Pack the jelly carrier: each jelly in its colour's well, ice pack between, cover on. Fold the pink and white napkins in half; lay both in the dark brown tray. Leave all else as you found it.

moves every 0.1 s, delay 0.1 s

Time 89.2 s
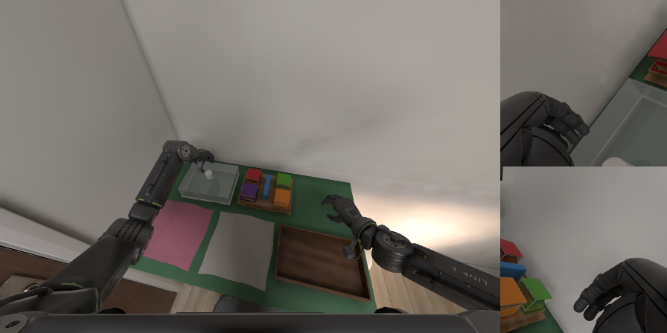C549 R564631315486588546474452584029t513519604i517560605m504560605r489560602l477563592e622572225 L449640375500600500455500411054t512494605i518427605m504427605r489427602l477425591e421606283 E500549

hold
L499509499
L498519499t500498500i500503500m500503500r500503500l500504500
L498527498t500493500i500508500m500508500r500508500l500509500
L498529498t500489500i500512500m500512500r500512500l500513500
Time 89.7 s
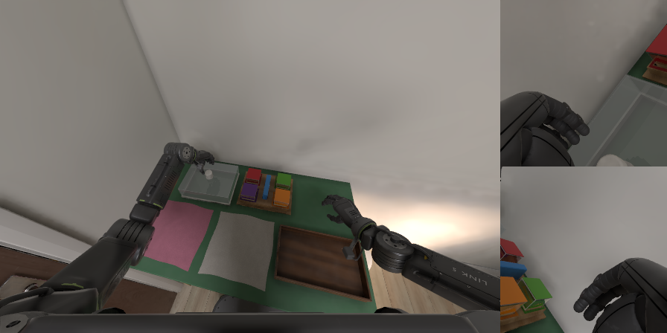C549 R564631315486588546474452584029t513519604i517560605m504560605r489560602l477563592e622572225 L449644375500600500455500411052t512493605i518428605m504429605r489428602l477428592e421606283 E500549

L499526498t500490500i500512500m500512500r500512500l499512500
L499520499t500490500i500512500m500512500r500512500l500512500
L500512499t500489500i500512500m500512500r500512500l500510500
Lt500496500i500501500m500501500r500506500l500504500
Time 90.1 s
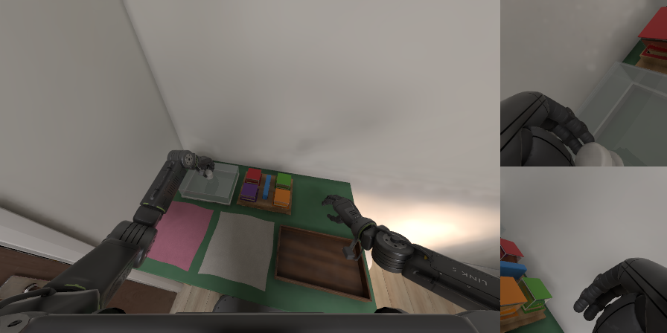C549 R564631315486588546474452584029t513519604i517560605m504560605r489560602l477563592e622572225 L449652375500600500455500411028t513483605i518441606m503442606r489443603l477443592e423608282 E500549

Lt500495499i499502499m500500499
Lt501489497i499504498m500501498
Lt501490497
Lt501488497i500508498m500506499r500503500l500503500
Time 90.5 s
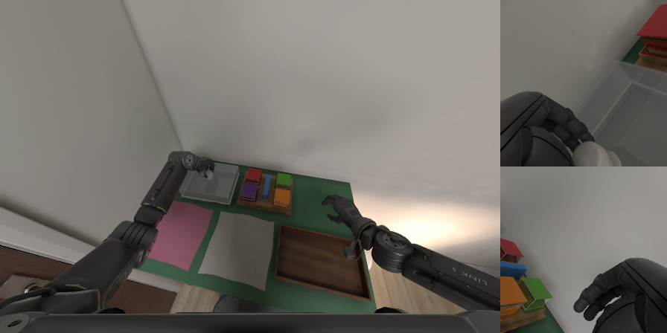C549 R564631315486588546474452584029t513519604i517560605m504560605r489560602l477563592e622572226 L449653375500600500455500411028t512482605i518442606m503441605r489447603l477445592e423608282 E500549

hold
hold
L499486499
L499471499
L502451499
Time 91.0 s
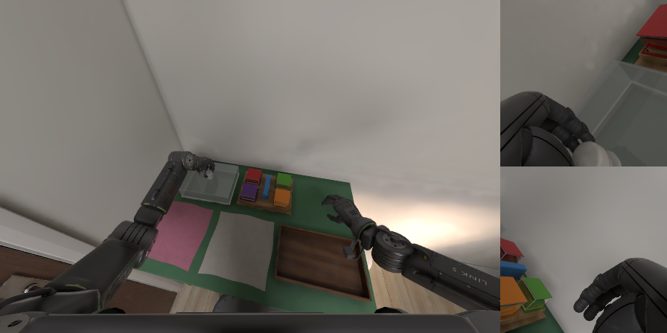C549 R564631315486588546474452584029t513519604i517560605m504560605r489560602l477563592e622572225 L449652375500600500455500411027t512482604i518442605m503442606r489450603l477448592e423608282 E500549

L509438497
L525438495
L541448493e504489514
L557465491e507488516
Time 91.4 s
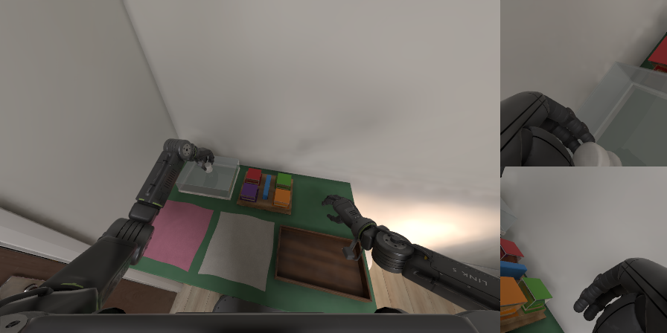C549 R564631315486588546474452584029t513519604i517560605m504560605r489560602l477563592e622572225 L452636374500600500455500411027t513482605i518442605m503442606r489450602l477448592e422606283 E500549

L566482489499501500500e514492514
L570492488
L571496488e530497513
L572497488500501500500e527491515
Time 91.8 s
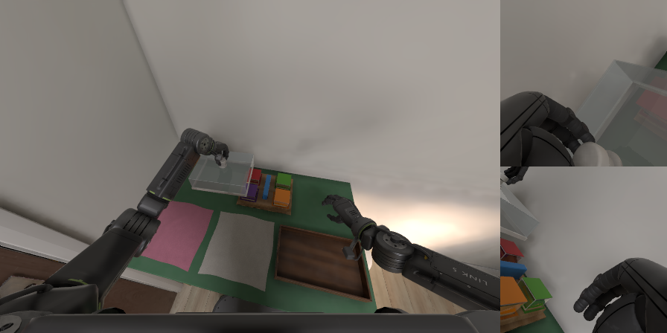C549 R564631315486588546474452584029t513519604i517560605m504560605r489560602l477563592e622572225 L471628371500600500455500411027t513482605i518442605m503442606r489450602l477448592e426603288 E500549

L572497488e523483520
L572498488500501499500e523478522
L571500488500501499500e526475524
L568505489e532478520
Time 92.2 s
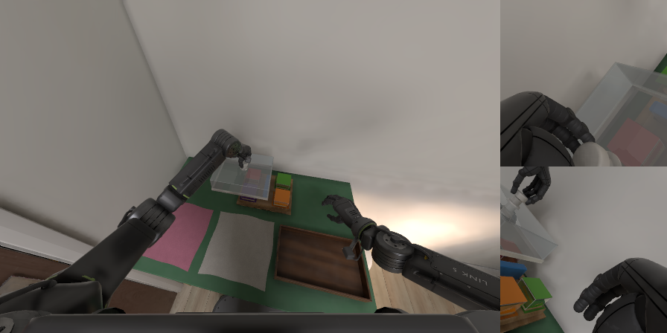C549 R564631315486588546474452584029t513519604i517560605m504560605r489560602l477563592e622572225 L495628368499600500454499411027t513482605i518442605m503442606r489450602l477448592e434599293 E500549

L562513490e538486512
L546524492
L528533494501501499500
L512534496
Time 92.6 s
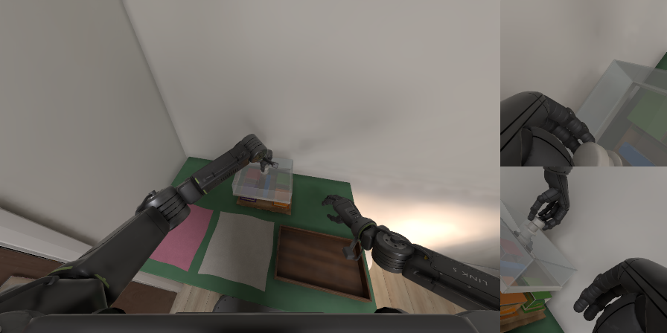C549 R563631315486588546474452584029t513519604i517560605m504560605r489560602l477563592e622572225 L515632365499600499453499412027t513482605i518442605m503442606r489450602l477448592e445594298 E500549

L502529498t500488498i499507499m501506498
L499518498
L499509498500500500500
hold
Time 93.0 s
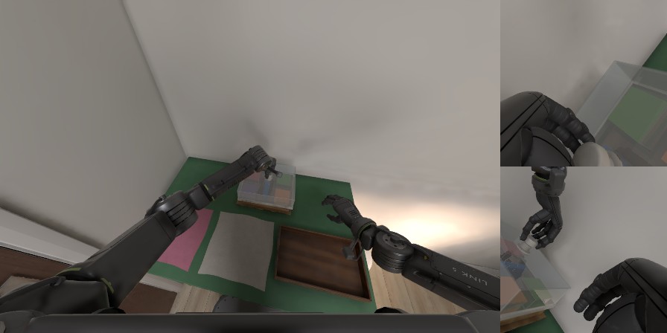C549 R563631315486588546474452584029t513519604i517560605m504560605r489560602l477563592e622572225 L518642364500600500453500412027t513482605i518442606m503442606r489450602l477448592e449597296 E500549

hold
hold
hold
hold
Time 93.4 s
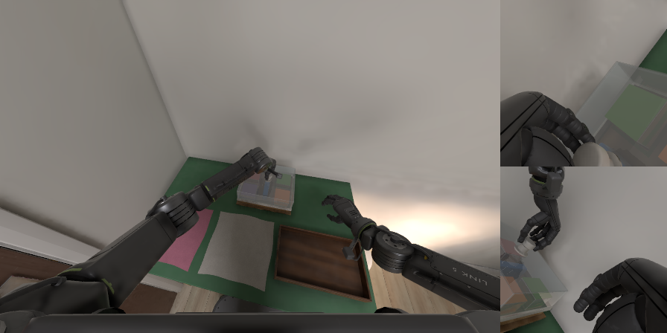C549 R563631315486588546474452584029t513519604i517560605m504560605r489560602l477563592e622572225 L519643364500600500453500412027t512482605i518442606m503442606r489450602l477448592e449597295 E500549

L498497499
hold
L498496499
L498497499
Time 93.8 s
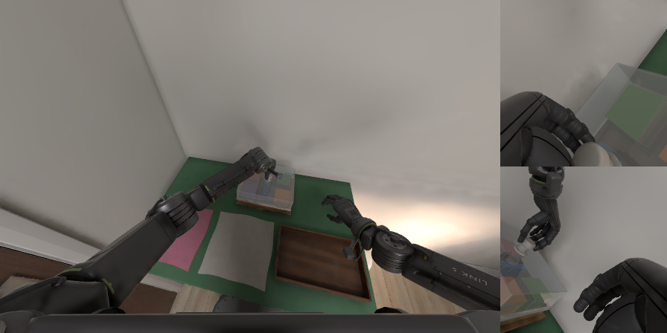C549 R563631315486588546474452584029t513519604i517560605m504560605r489560602l477563592e622572225 L518643364500600500453500412027t512482605i518442606m503442606r489450602l477448592e449597295 E500549

hold
hold
hold
L499498498501500500500
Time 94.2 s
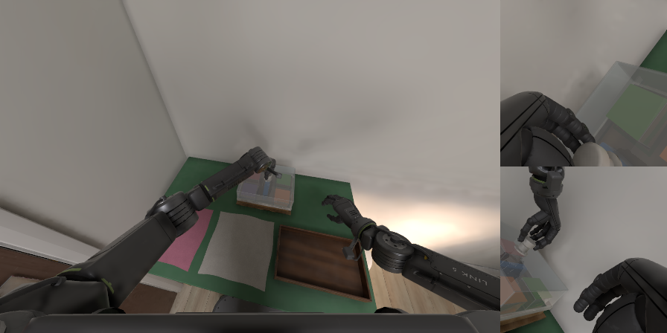C549 R563631315486588546474452584029t513519604i517560605m504560605r489560602l477563592e622572225 L518643364500600500453500412027t512482605i518442606m503442606r489450602l477448592e449597295 E500549

L499498498502500500500
L500499497503500500500
L500499497504500500500
L500500497
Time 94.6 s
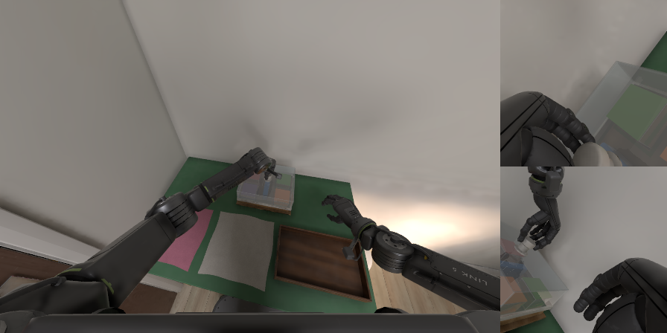C549 R563631315486588546474452584029t513519604i517560605m504560605r489560602l477563592e622572225 L518643364500600501453501412027t512482605i518442606m503442606r489450602l477448592e448597295 E500549

L499502498502500500500
L499504498
L499505499
L499505499
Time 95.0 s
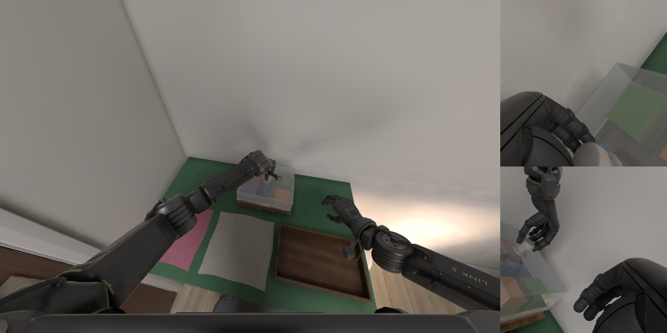C549 R563631315486588546474452584029t513519604i517560605m504560605r489560602l477563592e622572225 L518644364500600504453503412027t512482605i518442606m503442606r489450602l477448592e448599294 E500549

L499505499
L499505499
L499505498
L499505498
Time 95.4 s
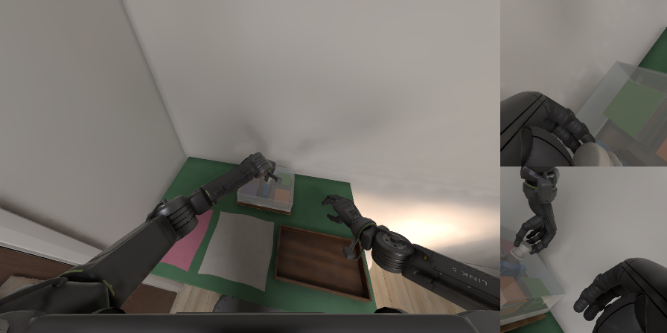C549 R563631315486588546474452584029t513519604i517560605m504560605r489560602l477563592e622572225 L518646364500600504453504412027t512482605i518442606m503442606r489450602l477448592e448599294 E500549

L499505498
L499505499
L499505499
L499504499t502488498i499507498m500506497
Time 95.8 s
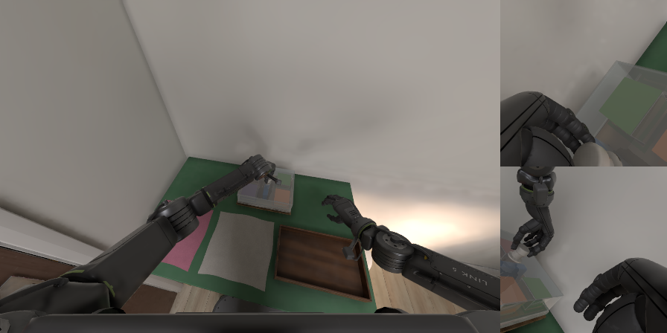C549 R563631315486588546474452584029t513519604i517560605m504560605r489560602l477563592e622572225 L518649364500600504453504412027t512482605i518442606m503442606r489450602l477448592e449600293 E500549

hold
L499501499t501494499i499504499m500503499
Lt499500500i501500500m500500501
Lt500501500i500499500m500499501r500499500l500499500
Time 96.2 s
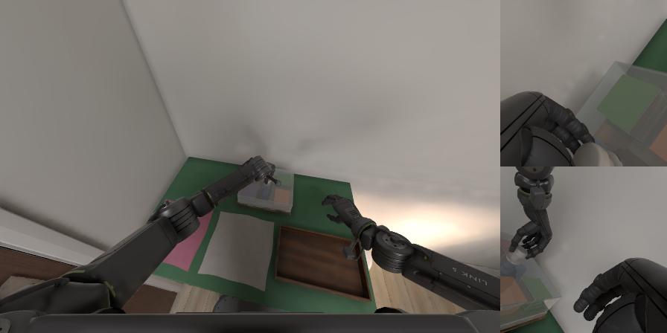C549 R563631315486588546474452584029t513519604i517560605m504560605r489560602l477563592e622572225 L518650364500600504453504412028t513483605i518442606m503443606r489450602l477448592e449600293 E500549

Lt500501500i500498500m500498500r500498500l500498500
Lt500502500i500498500m500497500r500497500l500497500
Lt500503500i500497500m500497500r500496500l500496500
Lt500507499i500492499m501492499r500491500l499487500
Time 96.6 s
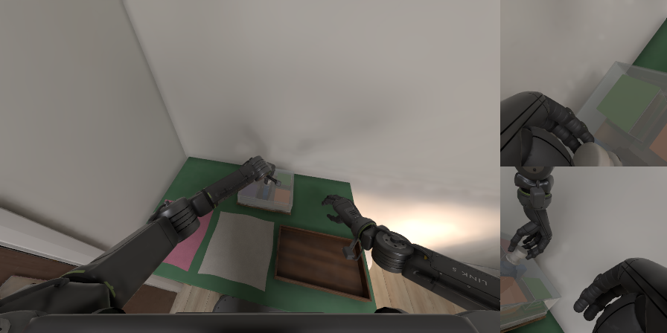C549 R563631315486588546474452584029t513519604i517560605m504560605r489560602l477563592e622572225 L518650364500600504453504412033t512485605i518440606m503440606r489448602l477446592e450600293 E500549

Li500491499m501491499r500486500l499485500
Lt500503500i500493500m500493499l500487500
Lr500490500l501493500
hold
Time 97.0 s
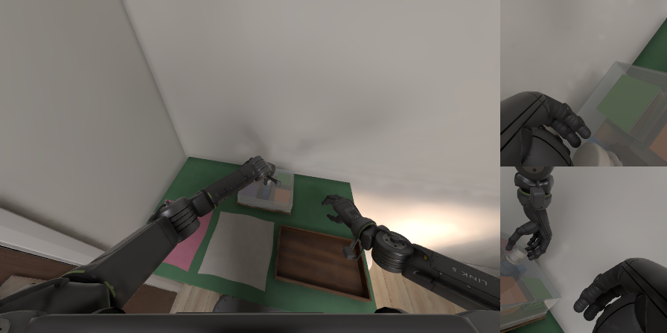C549 R563631315486588546474452584029t513519604i517560605m504560605r489560602l477563592e622572225 L518650364500600504453504412047t512491604i518431605m503431605r489435603l476431592e450600293 E500549

hold
Li500501500m500501500
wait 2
R495501510498500500500t500494500i500506500m500505500r500506500l500505500 L498485498501499500500
R493502520496499499500t500489500i500511500m500511500r500511500l500511500 L498472497501498500500e491492507
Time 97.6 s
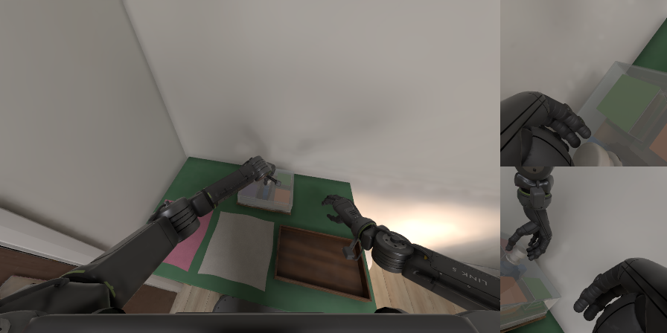C549 R563631315486588546474452584029t513519604i517560605m504560605r489560602l477563592e622572225 L518650364500600504453504412046t512490605i518431606m503431605r489431603l477429592e450600293 E500549

R493501520496499498500t500484500i500516500m500516500r500515500l501512499 L498473498e487483514
Rm500512500r500512500l501509499 L498483498e485472521
Le486464525
Rl500502499 Le489459526
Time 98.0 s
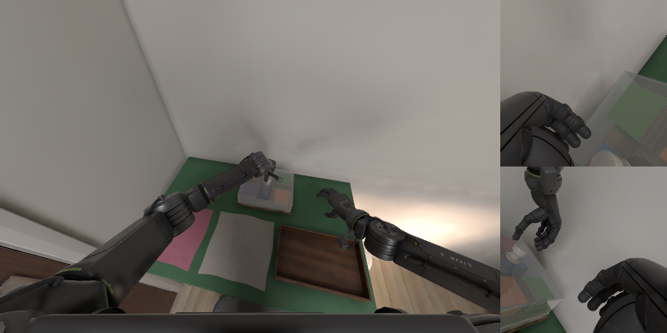C549 R562632321487590543473456585058t513505605i517575606m504575606r489574602l477575591e622574232 L518643363500600505454505411046t512490605i518431606m503432605r489431603l477429592e446596297 E500549

Rl499502499 Le494457525
R499499499 L498499499e499455522
Le504454520
Le508453517
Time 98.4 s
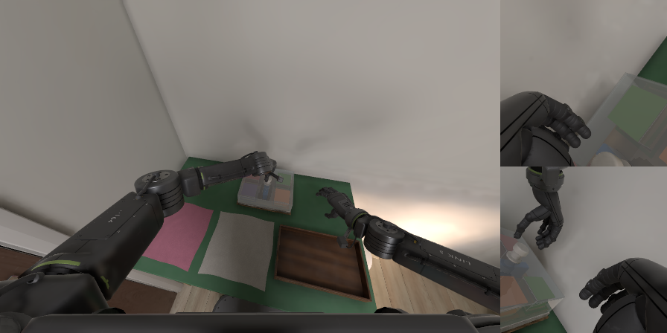C549 R562632321487590542473456586062t513502604i517577606m504577605r489577602l477575591e622574232 L519643363500600506454505411046t512490605i518431606m503432605r489431603l477429592e443583305 E500549

Le514453515
R497500508499500499500 L495497497499497500500t500505500i500495500m500495500r500495500l500495499e513459511
R492502526495499498500 L490491491500489501500t500508500i500492500m500492500r500492500l500493499e505470507
R487504544492497496500 L486490486501482500500e498483504
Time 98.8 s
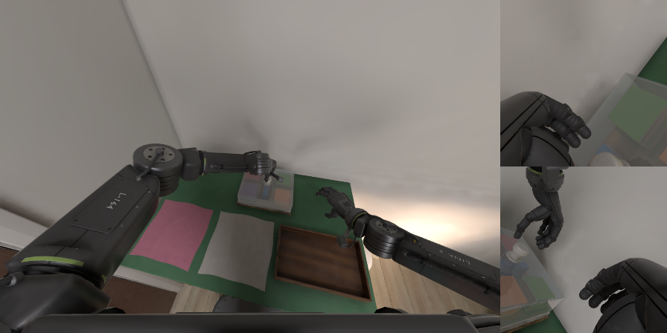C549 R562632321488590542473456586063t513502604i517577606m504577605r489577602l477575591e622574233 L518643363500600505455505411047t512491605i518431606m503431605r489430603l477428592e446568310 E500549

R482506556489496495500 L484495483502478500500
R479505560488496495500 L483502482503476500500
R478505562488495495500 L484507482503475500500
R479504561488495495500 L484510481503475500500
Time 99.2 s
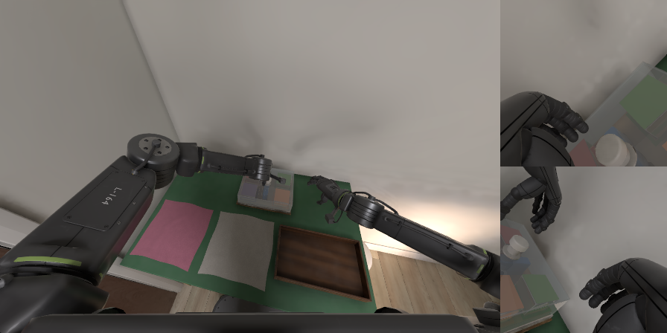C549 R558634337491594532469467589063t513502604i517577606m504577605r489577602l477575591e617582247 L514641359498600507475506403062t512498605i518424606m503424605r489423603l476422591e444564310 E500549

R479504559489495495500 L485512480503476500500
R481503555490496495500 L485512481502477500500e508510498
R483503549491497495500 L486511483502479500500e511506499
R486502540493498496500 L488509486502482501500
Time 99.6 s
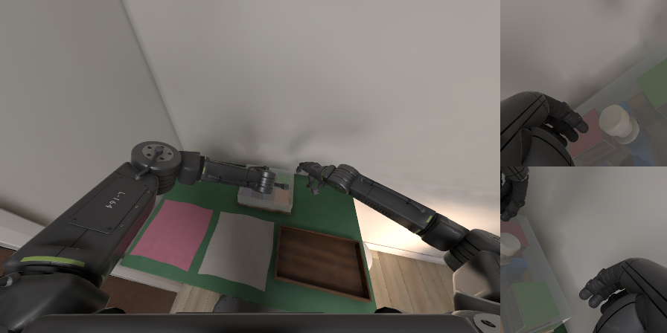C549 R552637356494598519463480591063t513502604i517577606m504577605r489577602l477575591e607587267 L509645353497600509502509400062t512498605i518424606m503424605r489423603l476422591e445568309 E500549

R489502530495499497500 L491506489501486501500
R492501520497499498500 L494504492501491501500
R496500511 L496502495
R498500504499500499500 L498501497500498500500
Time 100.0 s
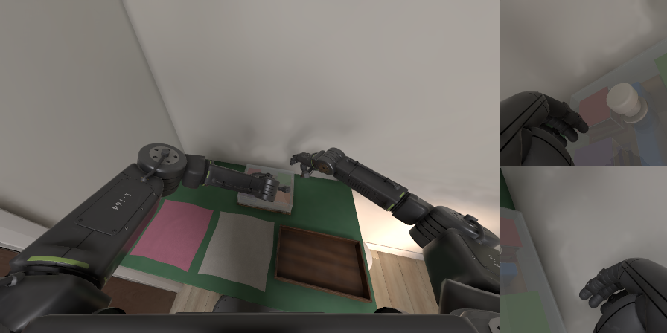C549 R549638367498599511460489591063t513502604i517577606m504577605r489577602l477575591e599587278 L506647349494599510519511403062t512498605i518424606m503424605r489423603l476422591e447569309 E500549

hold
hold
R499499499
hold
hold
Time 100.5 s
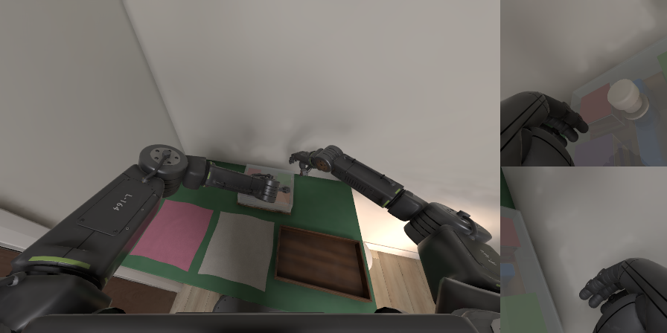C549 R548638369498599510460490591063t513502604i517577606m504577605r489577602l477575591e598587280 L506648349494599510521511403062t512498605i518424606m503424605r489423603l476422591e447570309 E500549

R498499499
R497498498
hold
hold
R499499499
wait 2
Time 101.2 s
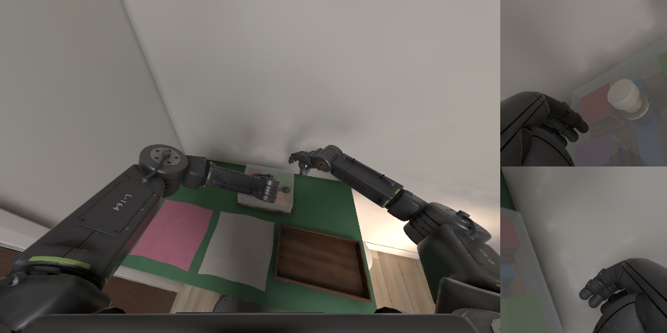C549 R548638369498599510460490591063t513502604i517577606m504577605r489577602l477575591e598587280 L506648349494599510521511403062t512498605i518424606m503424605r489423603l476422591e447570309 E500549

hold
B499500505
B498500514
L498499498 B497500525
B495499535
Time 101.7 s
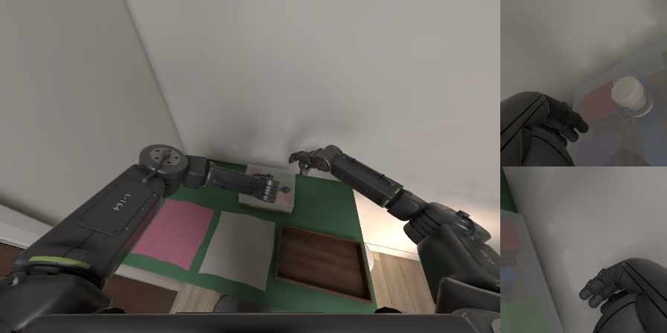C549 R548638369498599510460490591063t513502604i517577606m504577605r489577602l477575591e597587280 L506648349494599510521511403062t512498605i518424606m503424605r489423603l476422591e447570308 E500549

B493499545
B492499554
B491499561
L499499499 B490499567
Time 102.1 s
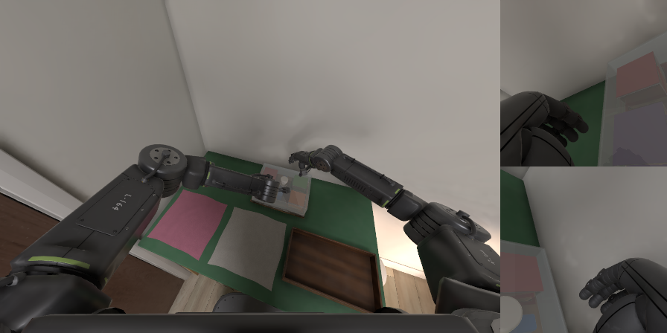C549 R548638369498599510460490591063t513502604i517577606m504577605r489577602l477575591e598587280 L505648349494599510521511403062t512498605i518424606m503424605r489423603l476422591e447570309 E500549

B489499573
B489499577
B489498578
B489498579
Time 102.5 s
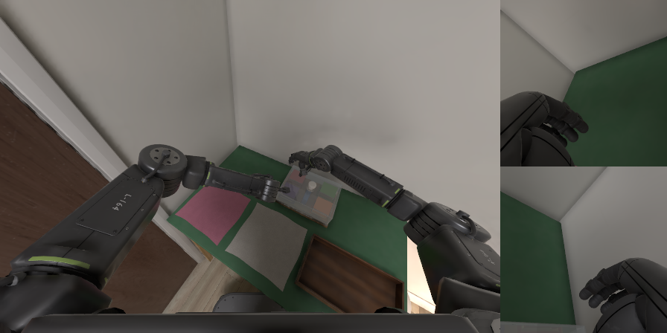C549 R548638369498599510460490591063t513502604i517577606m504577605r489577602l477575591e598587280 L506648349494599510521511403062t512498605i518424606m503424605r489423603l476422591e447570309 E500549

B488498579
B489499576
B490499572
B490499567
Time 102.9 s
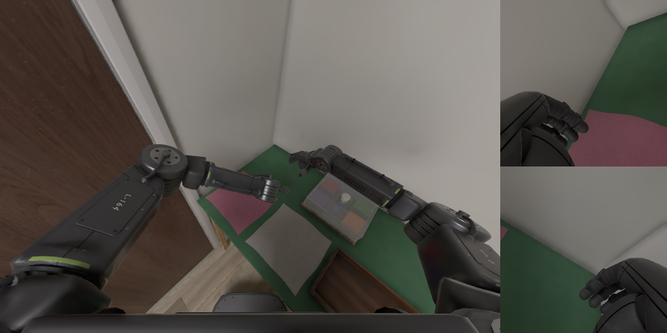C549 R548638369498599510460490591063t513502604i517577606m504577605r489577602l477575591e598587280 L506648349494599510521511403062t512498605i518424606m503424605r489423603l476422591e447570309 E500549

B491499560
B492499552
B494499544
B495499535
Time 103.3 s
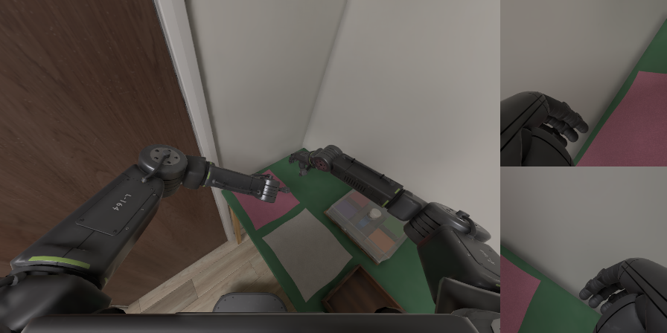C549 R548637369499599510460490591063t513502604i517577606m504577605r489577602l477575591e598587280 L506648349494599510521511403062t512498605i518424606m503424605r489423603l476422591e448570309 E500549

B497500524
B498500513
hold
hold
